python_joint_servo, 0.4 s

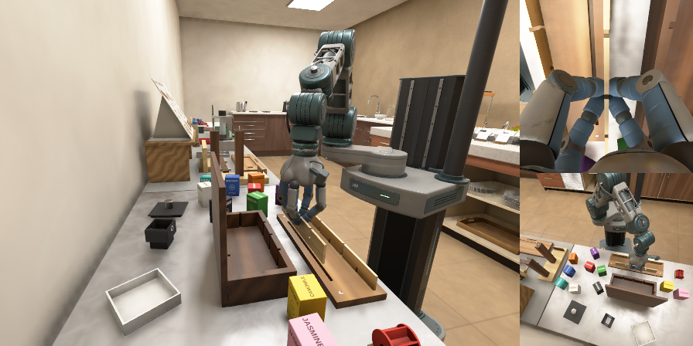R joints 57 -89 29 102 0 49 94, 490 73 97, 1 0 -100, 46 -89 0, 7, tips 0 -13 156, 13 0 156, 0 13 157, -13 0 156. Torso joints 573. Camera 870 507 376, -49 -82 -28, -86 51 2
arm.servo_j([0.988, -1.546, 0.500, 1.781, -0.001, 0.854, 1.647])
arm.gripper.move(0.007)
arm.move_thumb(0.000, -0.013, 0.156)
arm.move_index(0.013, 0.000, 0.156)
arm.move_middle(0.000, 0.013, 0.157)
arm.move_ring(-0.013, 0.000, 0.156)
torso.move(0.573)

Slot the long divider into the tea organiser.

arm.servo_j([0.907, -1.319, 0.607, 1.495, -0.004, 1.025, 1.504])
arm.gripper.move(0.000)
arm.move_thumb(0.000, -0.003, 0.151)
arm.move_index(-0.002, 0.000, 0.147)
arm.move_middle(0.000, -0.003, 0.147)
arm.move_ring(0.003, 0.000, 0.147)
